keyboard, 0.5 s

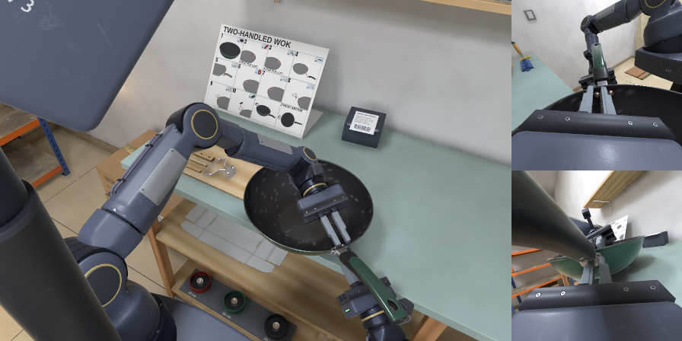R 203 680 468, -35 -28 90, 90 15 40, 7. L 194 655 493, 35 22 -91, -93 24 -29, 13. Base. Camera 746, 0 67 74, 100 0 0

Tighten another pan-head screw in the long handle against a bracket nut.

R> x3 L> d5 f2 w2 k20 q19 j47
